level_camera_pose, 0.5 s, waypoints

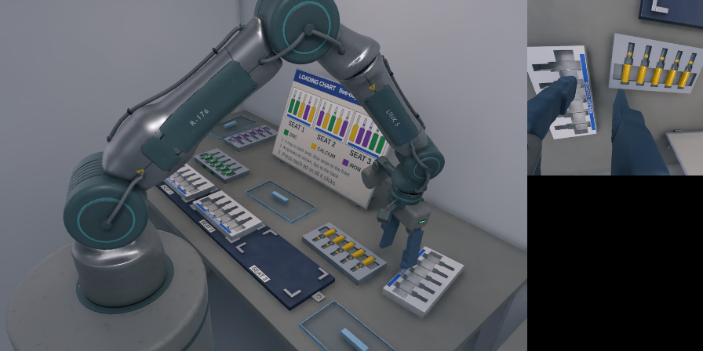R 284 644 758, -7 99 12, -44 -14 89, 57. Base. Camera 718, 0 52 86, 100 1 0
R571661440493599512456486589057 B500500500

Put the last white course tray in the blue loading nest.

R591664426489599511430484570057
